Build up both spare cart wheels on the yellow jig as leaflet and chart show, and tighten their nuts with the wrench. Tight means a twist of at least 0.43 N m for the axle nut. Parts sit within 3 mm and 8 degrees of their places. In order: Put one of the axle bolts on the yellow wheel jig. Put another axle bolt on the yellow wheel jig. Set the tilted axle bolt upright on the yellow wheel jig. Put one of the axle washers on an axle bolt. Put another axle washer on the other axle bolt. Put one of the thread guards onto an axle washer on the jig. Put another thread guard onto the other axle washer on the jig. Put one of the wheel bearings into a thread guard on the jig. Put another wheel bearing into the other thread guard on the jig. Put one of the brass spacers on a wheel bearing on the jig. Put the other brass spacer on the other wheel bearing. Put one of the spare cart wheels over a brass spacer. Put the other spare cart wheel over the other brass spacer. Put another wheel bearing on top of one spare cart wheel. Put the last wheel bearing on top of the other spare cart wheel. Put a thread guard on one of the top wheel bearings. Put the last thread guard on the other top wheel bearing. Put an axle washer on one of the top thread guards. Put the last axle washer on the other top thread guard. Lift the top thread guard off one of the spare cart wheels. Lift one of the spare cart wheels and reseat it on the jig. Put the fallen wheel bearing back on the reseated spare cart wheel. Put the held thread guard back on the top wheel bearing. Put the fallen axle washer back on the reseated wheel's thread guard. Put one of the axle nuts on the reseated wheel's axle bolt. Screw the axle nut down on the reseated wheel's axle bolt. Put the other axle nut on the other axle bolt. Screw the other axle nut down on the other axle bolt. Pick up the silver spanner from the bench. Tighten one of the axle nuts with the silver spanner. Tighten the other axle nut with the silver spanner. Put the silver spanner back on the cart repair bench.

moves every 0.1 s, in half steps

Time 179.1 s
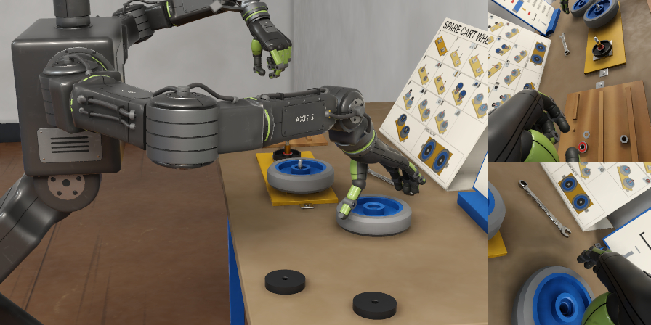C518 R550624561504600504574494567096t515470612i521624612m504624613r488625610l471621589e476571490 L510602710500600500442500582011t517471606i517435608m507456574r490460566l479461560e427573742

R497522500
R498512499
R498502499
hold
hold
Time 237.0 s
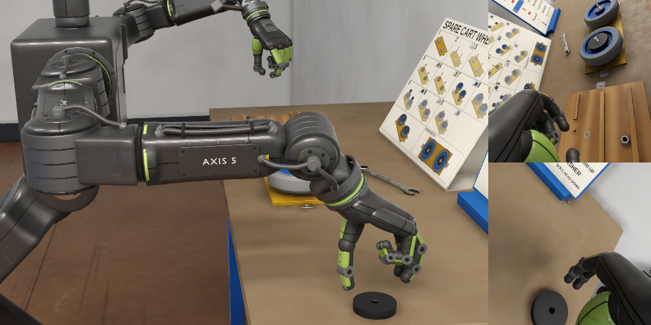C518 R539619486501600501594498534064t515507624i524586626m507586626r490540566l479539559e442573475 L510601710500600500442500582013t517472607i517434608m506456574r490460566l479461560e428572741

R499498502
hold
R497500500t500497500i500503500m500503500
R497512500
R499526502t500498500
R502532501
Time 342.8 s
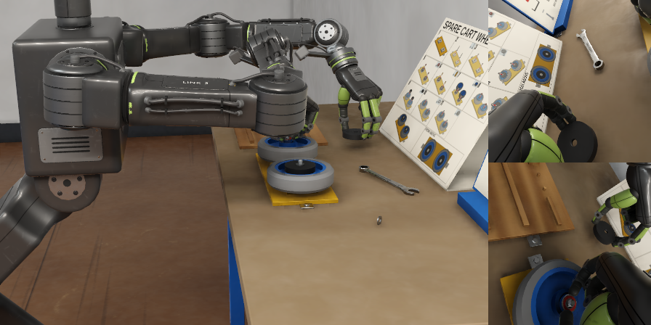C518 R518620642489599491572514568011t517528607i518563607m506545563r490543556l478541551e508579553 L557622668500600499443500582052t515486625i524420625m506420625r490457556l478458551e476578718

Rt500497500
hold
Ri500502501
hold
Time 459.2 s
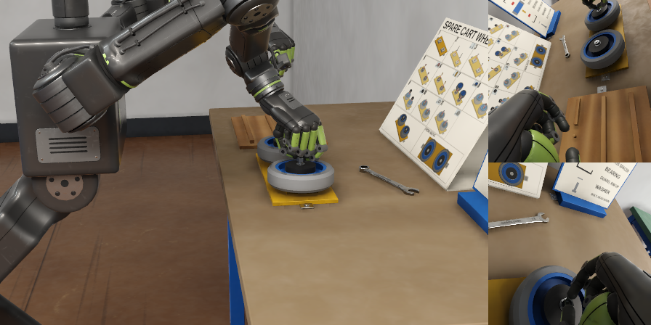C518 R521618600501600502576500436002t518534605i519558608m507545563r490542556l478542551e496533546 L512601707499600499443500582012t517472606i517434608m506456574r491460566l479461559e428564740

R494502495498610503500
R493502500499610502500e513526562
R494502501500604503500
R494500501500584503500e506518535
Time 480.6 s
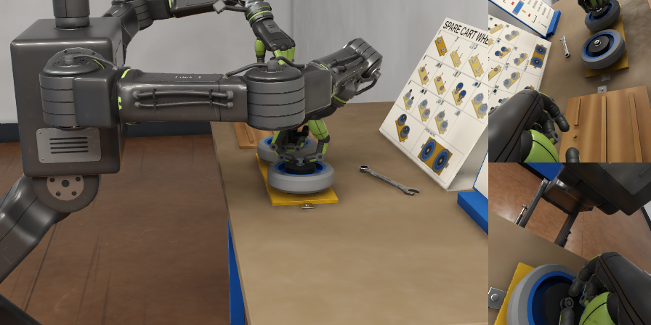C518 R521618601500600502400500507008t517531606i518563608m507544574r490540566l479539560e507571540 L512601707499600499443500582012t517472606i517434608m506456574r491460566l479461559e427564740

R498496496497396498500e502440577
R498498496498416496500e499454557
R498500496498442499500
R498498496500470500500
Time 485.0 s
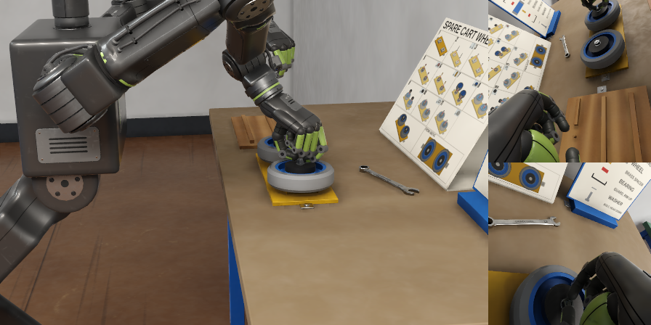C518 R522618600501600501585500448002t517534606i518558608m507545562r490543555l478542551e496533546 L512601707499600499443500582012t517472606i517434608m506456574r491460566l479461559e428564740

R494502498500610503500
R493502500500612503500e513526565
R494502501499608504500
R494502501499586504500e507520538
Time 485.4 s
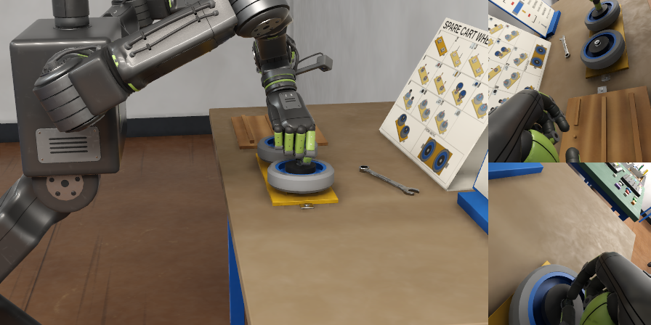C518 R521618600502600501520501402002t517534606i518558608m507545562r490543555l478542551e500540557 L512601707499600500443500582012t517472606i517434608m506456574r491460566l479461559e428564740

R494502501500562503500e493494535
R494502501500534503500e489484532
R496500499500512503500
R496500499
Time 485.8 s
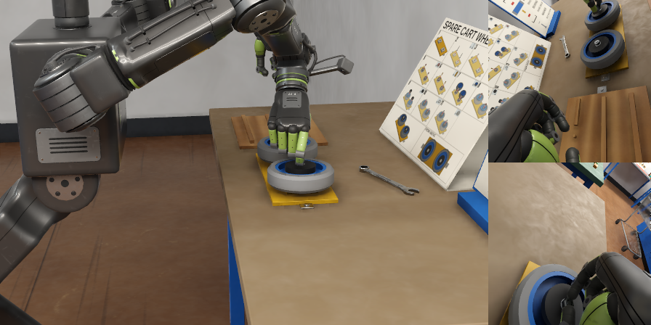C518 R521618600501600500490501400002t517534606i518558608m507545562r490543555l478542551e499538562 L512601707499600499443500582012t517472606i517434608m506456574r491460566l479461559e428564740

hold
R497500500500498503500t500504499i501495497
R497500500500494503500t500501500i500498499
R496500499502486501500t500499500i500501500
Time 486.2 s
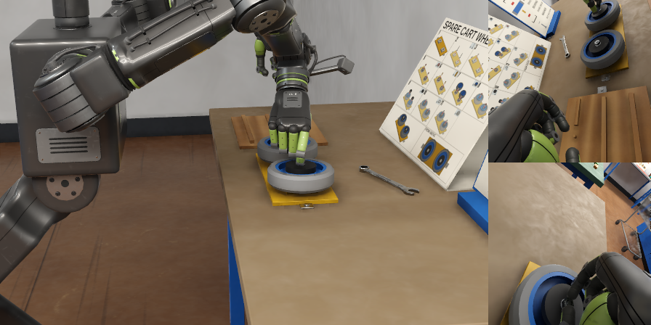C518 R521618600501600500492500400002t517534606i518558608m507545562r490543555l478542551e499538562 L512601707499600499443500582012t517472606i517434608m506456574r491460566l479461559e428564740

R496500499502468501500t500496501i500503500
R496500499500448503500t500495501i499504500
R497498498499424502500t500498500
R498498496500404500500i500503500m500500501
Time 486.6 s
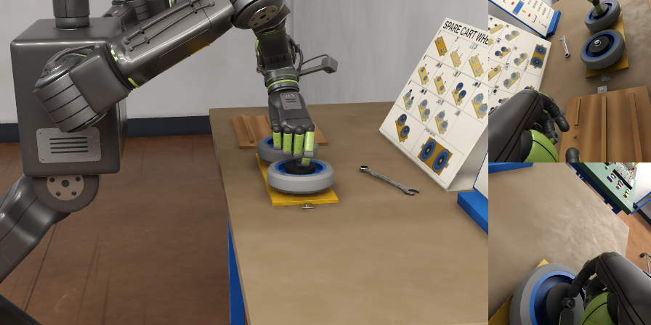C518 R521619600501600500530500405008t517530607i518562608m507545562r490543555l478542551e498536559 L512601707499600499443500582012t517472606i517434608m506456574r491460566l479461559e428564740

R498498496502394501500m500499505r500499502l500500503e507508428
R500496497500392500500m500498507r500498506l501498505e510524410
R502498497501392498500i500500499m500498508r500499504l501497505
R503498500501392498500m500500506r500499506l501498504
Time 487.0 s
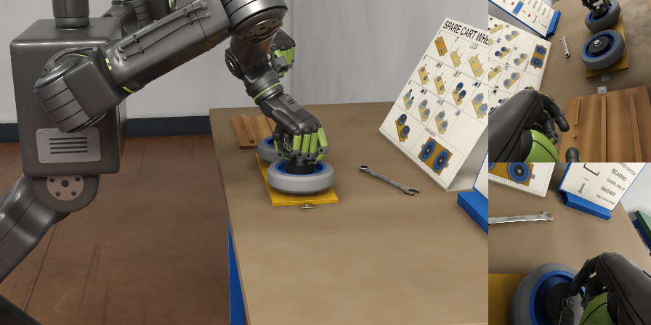C518 R521619599500600501590500457007t517531606i518564608m507543569r490541560l479540555e498538541 L512601707499600499443500582012t517472606i517434608m506456574r491460566l479461559e428564740

R501496498501394498500m500501504r500499505l500499504e478506403
R501496498501394498500l500500502
R501498498501398498500m499500502r500500502l500500502
R501500498500404500500r500500501e471518428
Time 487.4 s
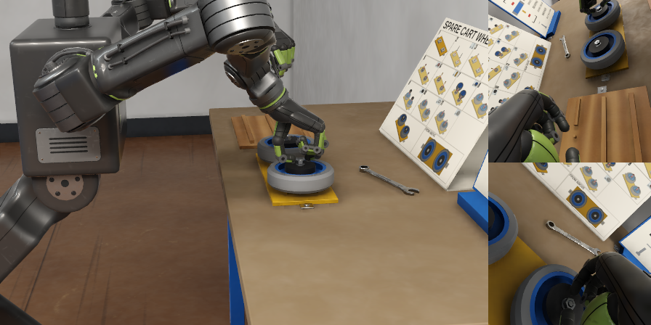C518 R521619600500600500590500543008t517531606i518563607m506543574r490540565l478539559e491541516 L512601707499600499443500582012t517472606i517434608m506456574r491460566l479461559e428564740

R501498498500416500500m500500501r500500501
R501496498501432498500
R501498498500440500500
R503498500500442500500e499520482
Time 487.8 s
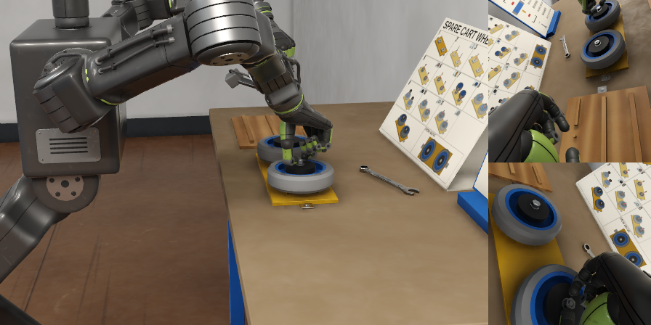C518 R522618600500600500561500579008t517531606i518564607m506543574r490540566l478539560e489542512 L512601707499600499443500582012t517472606i517434608m506456574r491460566l479461559e428564740

R503498500501442498500e508552476
R500500497501440498500e514578475
R500500497500438500500e516584482
R498498499500432500500e523594500
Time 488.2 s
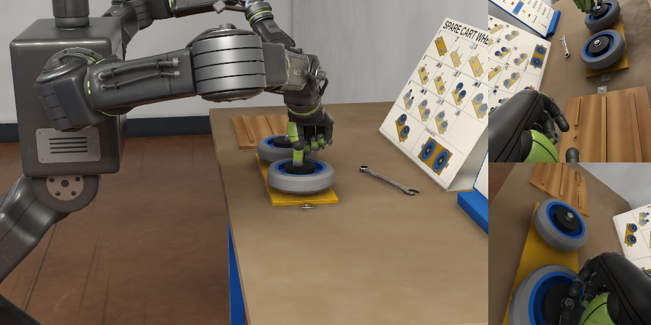C518 R522618600500600501521499598008t517531606i518564607m506543574r490540566l478539560e492557507 L512601707499600500443500582012t517472606i517434608m506456574r491460566l479461559e428564740

R497498500500416500500e530594520
R496500499500402500500
R497498500501396498500
R497498500501392498500
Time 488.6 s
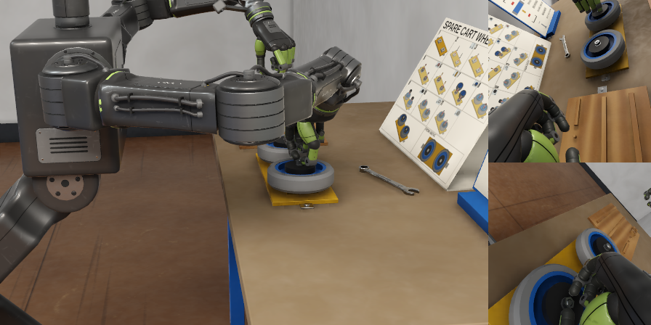C518 R522618601500600501453499588008t517531606i518564607m506543574r490540566l478539560e499572516 L512601707499600499443500582012t517472606i517434608m506456574r491460566l479461559e428564740

R496500499498392499500e539506592 Le500502500
R494500498498390499500e534484598
R494498498498390499500
R497496498500390497500e521484596
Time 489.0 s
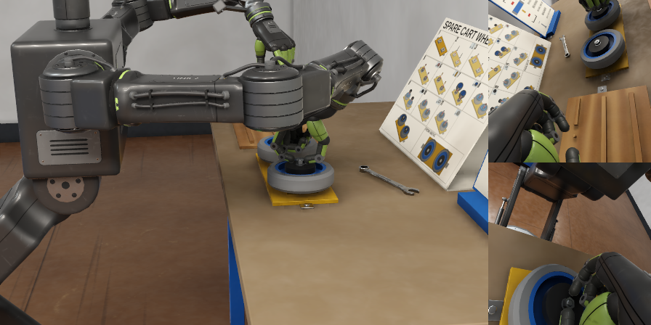C518 R521618601500600501403500526008t517531606i518564607m506543574r490540566l478539560e506572536 L512602707499600499443500582012t517472606i517434608m506456574r491460566l479461559e428565740

R497498498500390497500e511462586
R498498496498398499500e503448575
R498498496498418499500e498450556
R498498496498444499500
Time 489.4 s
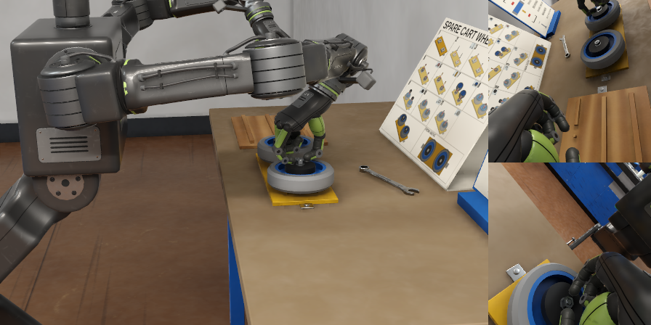C518 R521618601500600501411500454008t517531606i518564607m506543574r490540566l478539560e507563551 L512601707499600499443500582012t517472606i517434608m506456574r491460566l479461559e427564740

R499498494498472499500
hold
hold
hold
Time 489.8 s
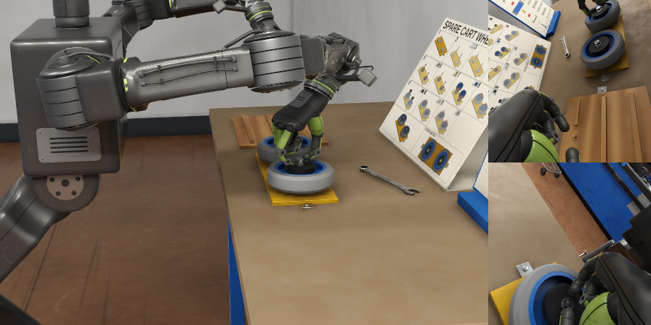C518 R521618600500600501418500443008t517531606i518564607m506543574r490540566l478539560e507562552 L512601707499600499443500582012t517472606i517434608m506456574r491460566l479461559e428564740

Rt500505500i500495500
R497498498501502498500
R497498498501506498500i500495500
R498498499500514500500t500497500i500495500e498496499
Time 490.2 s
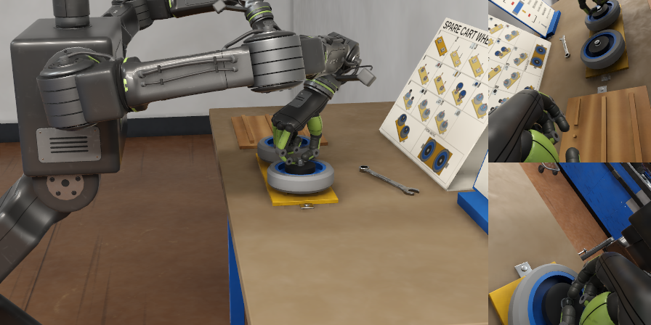C518 R521618601501600501416501446002t517534606i518559608m506543574r490540566l478539560e507562552 L512601707499600499443500582012t517472606i517434608m506456574r491460566l479461559e428564740

R498500499500530500500t500498499i500499499
R498500499500550500500t501502498i501498498m500500498r500500499l501500498
R501498498502578501500t501505498i501496497m500500497r500500497e498508456
R501498498500602500500t501505498m500500497l501500497e494502435
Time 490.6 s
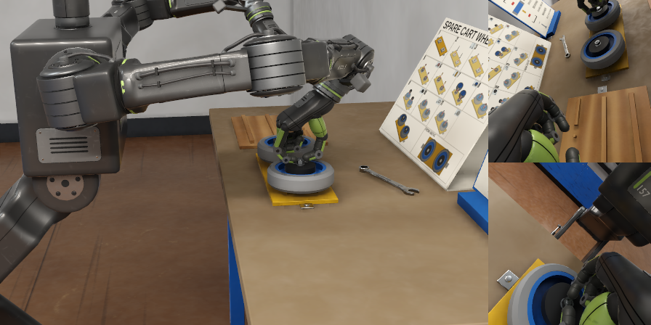C518 R521618601501600501401501490002t518534605i519558607m507543572r490540564l479539558e507562547 L512601707499600499443500582012t517472606i517434608m506456574r491460566l479461559e428564740

R502498497500612500500t501505498i501494497m500500497r500500497e487496418
R501498496501614498500m500500497r500500497l501500497
R501498496501614498500m500500497r500500497e470490400
R500498497503614500500t500505498m500500497r500500497l500500498e462480404
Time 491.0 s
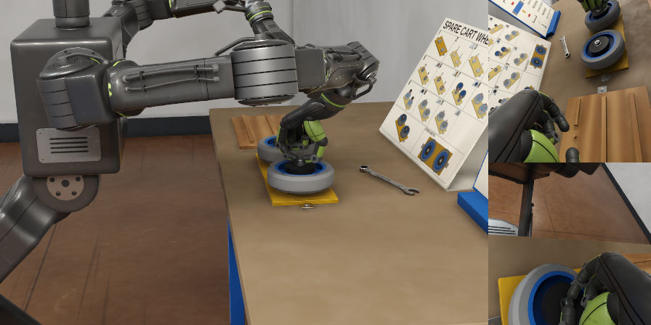C518 R522618601501600500427501569002t518534606i519558607m507544568r490540561l479539555e503561527 L512601707499600499443500582012t517472606i517434608m506456574r491460566l479461559e427564740

R500500497503614500500i501493497m500500497r500500497l500500498
R501498496503614500500e454458428
R498498496503600500500m500500497r500501498l500501498
R497498498503588500500e461428478
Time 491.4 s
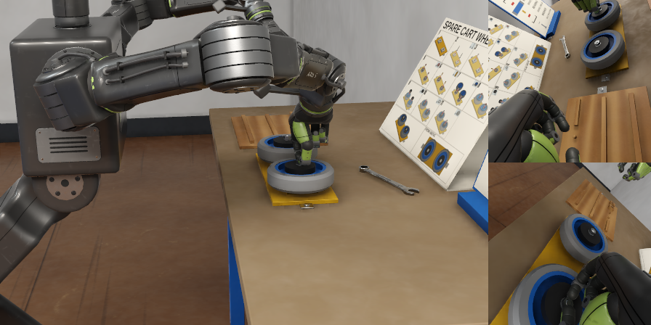C518 R522618600501600501498499600002t518534606i518558608m507544565r490541558l479540552e494552512 L512601707499600499443500582012t517472606i517434608m506456574r491460566l479461559e427564740

R497500498500576500500
R497498498500552500500m500501498r499501499l500501499
R496498499500536500500
R498500499500530500500e484436541
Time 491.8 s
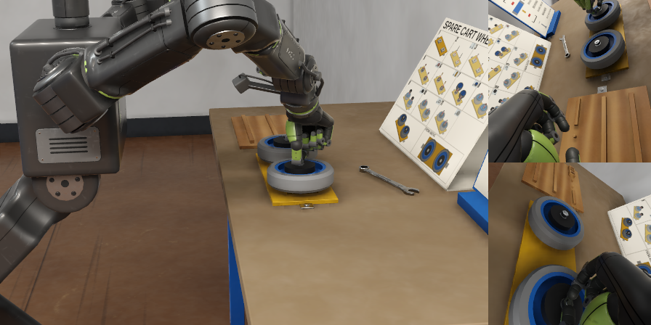C518 R522618600500600501536499593002t518534606i518558608m507545563r490541557l478541551e488537515 L512601707499600499443500582012t517472606i517434608m506456574r491460566l479461559e428564740

R497500498500528500500r500501499l500501499
R497500498500526500500e481434556
R497500498500526500500e484452548
R497500498500528500500e490472530
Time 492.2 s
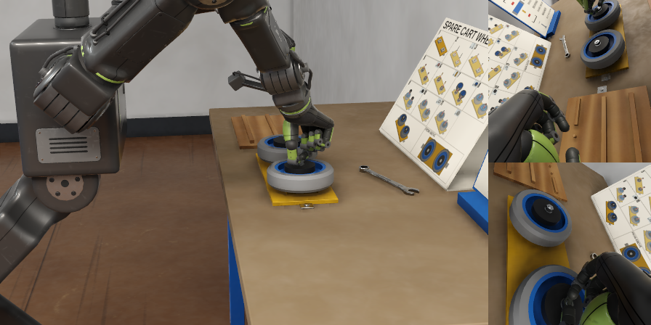C518 R522618600500600501554499584002t517534606i518558608m507545562r490542556l478542551e484524526 L512601707499600499443500582012t517472606i517434608m506456574r491460566l479461559e428564740

R495500496500532500500e499498504
R497502498499546502500e517536470
R500500497500562500500
R501500496501568498500
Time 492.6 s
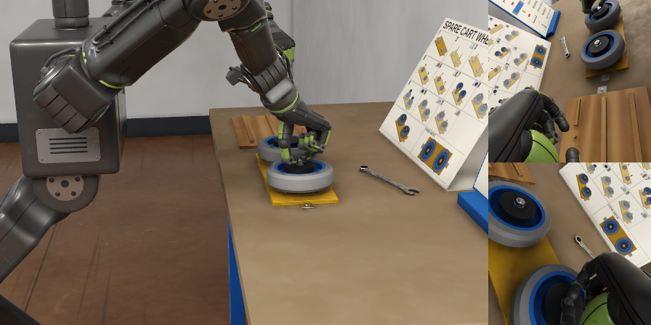C518 R522619600500600501581500559002t517534606i518558608m507545562r490542556l478542551e486528523 L512601707499600500443500582012t517472606i517434608m506456574r491460566l479461559e428564740

R500500497501582498500
R497500498500602500500e525492576
R496500499499612502500
R496500499498614499500e528504602
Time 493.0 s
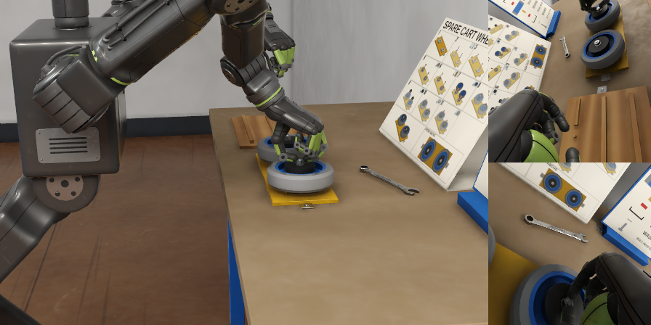C518 R522619600500600501599500488002t517534606i518558608m507545562r490542556l478542551e491527536 L512601707499600499443500582012t517472606i517434608m506456574r491460566l479461559e428564740

R496500499498616499500e547552573
R497500498499616502500e551572559
R495502496500614503500
R494502498500614503500e517530568
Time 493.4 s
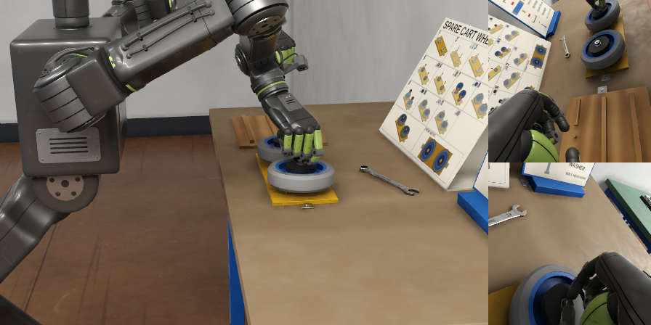C518 R521619599501600502555501417002t517534606i518558608m507545562r490542556l478542551e499538550 L512601707499600500443500582012t517472606i517434608m506456574r491460566l479461559e428564740

R493500500499598502500e507516558
R494500501499574502500
R496500499500544503500
R497502498500518503500
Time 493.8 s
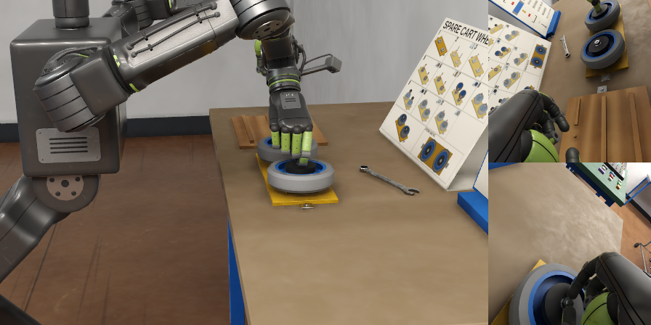C518 R521619600501600501512501401002t516534606i518559608m507545562r490542556l478542551e500540558 L512601707499600499443500582012t517472606i517434608m506456574r491460566l479461559e428564740

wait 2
Rt502504498i501493496r500501500
Rt501502499i501497498
Rt500499500i500501500r500499500
Rt500497501i500503500r500499500
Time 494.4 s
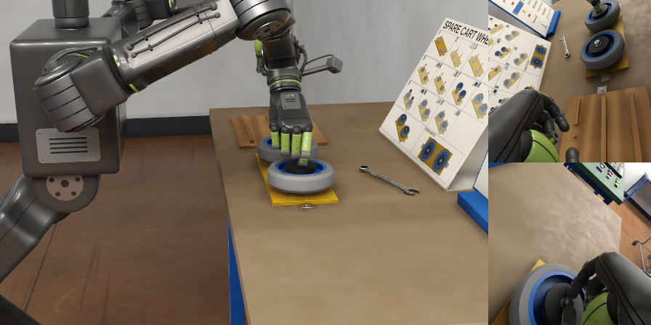C518 R521619600501600501511501401003t516534606i519559608m507545562r490543556l478542551e500541559 L512601707499600499443500582012t517472606i517434608m506456574r491460566l479461559e428564740

Rt500495501i499505500
Rt500494500i499507500m500499504r500499502l500500502
Rt501497500i499504500m500499506r500499506l500499503
Rm500500506r500499505l501498506
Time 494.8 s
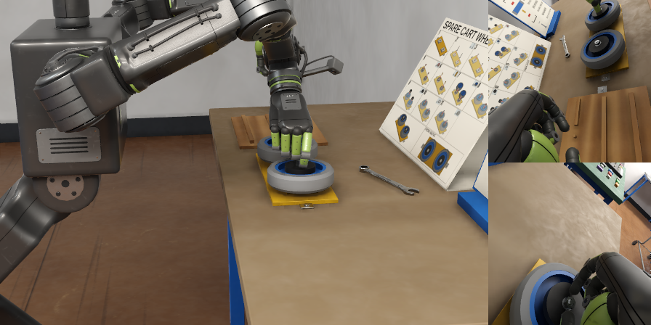C518 R521619600501600501511501401012t516528606i517566608m507544566r490541559l478541552e501541559 L512601707499600499443500582012t517472606i517434608m506456574r491460566l479461559e428564740

R497496498t501500500m500500506l501499503
R498486499500492500500t501500500m500500506r500500502l501498503
R498472499500482500500r500500502l501499503
R498470499500464500500r500500502
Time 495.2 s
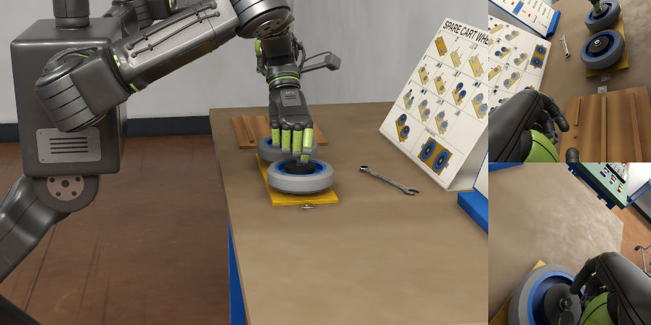C518 R521616600501600501518501402012t517528606i517566608m507543573r490541563l479539557e500539558 L512601707499600499443500582012t517472606i517434608m506456574r491460566l479461559e428564740

R498478496500442500500r500500502l500500502
R498484496500430500500r500500502e487474468
R498486499500428500500r500500502l500500501e488476463
R498486499500428500500e488482456
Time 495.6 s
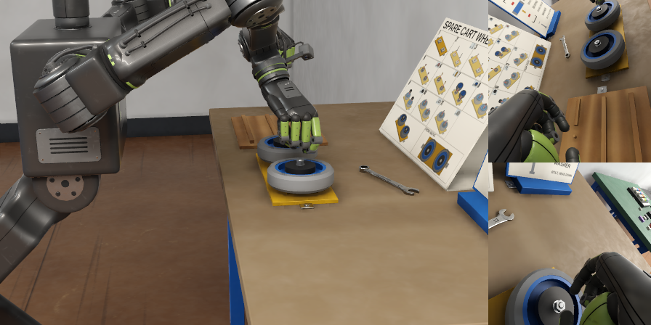C518 R521613600500600500562500421012t517528606i517566608m507544574r490540565l479539559e497534551 L512601707499600499443500582012t517472606i517434608m506456574r491460566l479461559e428564740

R500486497501430498500e489486449
R498488496501442498500
R497490498500456500500
R498494499500474500500
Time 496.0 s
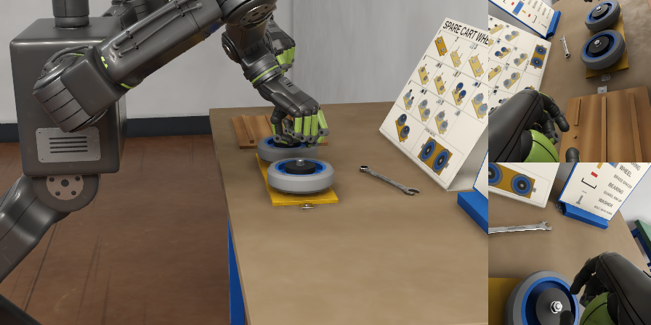C518 R521611600500600500590500456012t517528606i517566608m507544574r490540566l479539559e495532540 L512601707499600499443500582012t517472606i517434608m506456574r491460566l479461559e428564740

R498496499500490500500
hold
hold
hold
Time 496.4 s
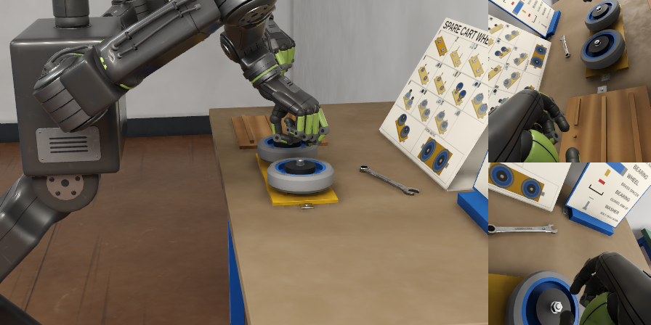C518 R521610600500600500592500460012t517528606i517566608m507544574r490540566l479539559e495532539 L512601707499600499443500582012t517472606i517434608m506456574r491460566l479461559e428564740

B505503500
B516510500
B529518500
B539524500
